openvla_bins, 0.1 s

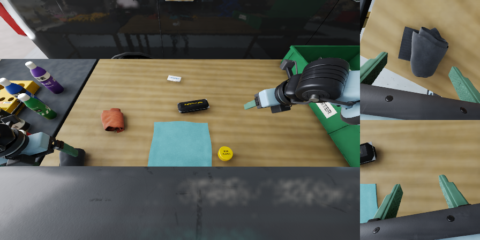R 288 -56 483, -7 13 99, 98 -15 8, 65. L -417 129 428, 0 53 85, 94 -29 18, 110. Base. Head 0 58. Camera 519, 0 -53 -85

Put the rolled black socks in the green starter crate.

128 128 128 128 128 128 152 128 130 131 128 129 129 254 128 128 128 128 128
